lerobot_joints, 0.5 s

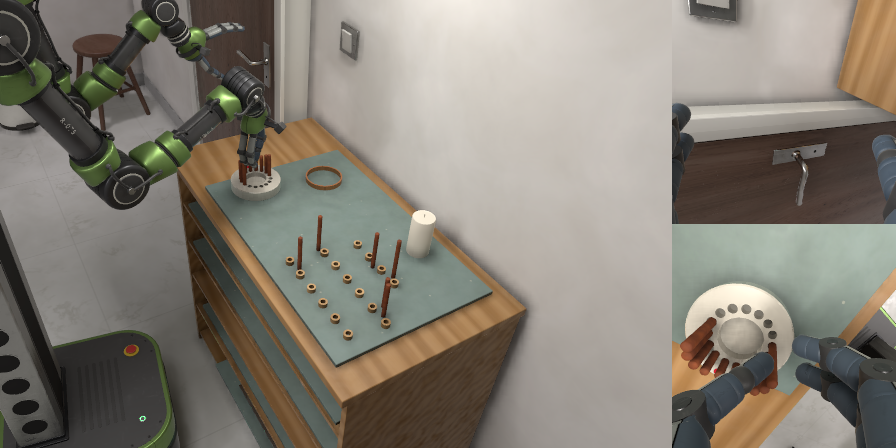R joints -24 18 96 17 -80 159, 554 25 1003, -7 -1 -100, -67 -74 5, 14, tips 0 -16 146, 12 15 147, -12 15 147. L joints 12 2 132 0 -106 0, 576 328 1161, 91 19 -38, -37 -8 -93, 126, tips 0 75 145, 12 -74 147, -12 -74 147. Torso joints 731. Base. Camera 229 -1209 1825, 33 70 -63, 93 -37 6
{"right_j1.pos": -23.7, "right_j2.pos": 17.8, "right_j3.pos": 95.7, "right_j4.pos": 16.6, "right_j5.pos": -79.8, "right_j6.pos": 158.6, "right_grip.pos": 11, "right_thumb_x.pos": 0.0, "right_thumb_y.pos": -16.0, "right_thumb_z.pos": 145.5, "right_index_x.pos": 11.5, "right_index_y.pos": 14.6, "right_index_z.pos": 146.6, "right_middle_x.pos": -11.5, "right_middle_y.pos": 15.4, "right_middle_z.pos": 146.8, "left_j1.pos": 12.2, "left_j2.pos": 2.2, "left_j3.pos": 132.0, "left_j4.pos": 0.3, "left_j5.pos": -106.1, "left_j6.pos": 0.2, "left_grip.pos": 100, "left_thumb_x.pos": 0.0, "left_thumb_y.pos": 75.2, "left_thumb_z.pos": 145.4, "left_index_x.pos": 11.5, "left_index_y.pos": -74.1, "left_index_z.pos": 146.5, "left_middle_x.pos": -11.5, "left_middle_y.pos": -74.1, "left_middle_z.pos": 146.5, "t1.pos": 731.2, "forward.pos": 0.0, "left.pos": 0.0, "turn_left.pos": 0.0}

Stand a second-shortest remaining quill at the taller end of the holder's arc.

{"right_j1.pos": -7.1, "right_j2.pos": 17.5, "right_j3.pos": 96.9, "right_j4.pos": 22.8, "right_j5.pos": -83.5, "right_j6.pos": 148.2, "right_grip.pos": 11, "right_thumb_x.pos": 0.0, "right_thumb_y.pos": -15.6, "right_thumb_z.pos": 145.5, "right_index_x.pos": 11.5, "right_index_y.pos": 14.8, "right_index_z.pos": 146.7, "right_middle_x.pos": -11.5, "right_middle_y.pos": 15.0, "right_middle_z.pos": 146.7, "left_j1.pos": 12.2, "left_j2.pos": 2.2, "left_j3.pos": 132.0, "left_j4.pos": 0.3, "left_j5.pos": -106.2, "left_j6.pos": 0.2, "left_grip.pos": 100, "left_thumb_x.pos": 0.0, "left_thumb_y.pos": 75.2, "left_thumb_z.pos": 145.4, "left_index_x.pos": 11.5, "left_index_y.pos": -74.1, "left_index_z.pos": 146.5, "left_middle_x.pos": -11.5, "left_middle_y.pos": -74.1, "left_middle_z.pos": 146.5, "t1.pos": 731.2, "forward.pos": 0.0, "left.pos": 0.0, "turn_left.pos": 0.0}
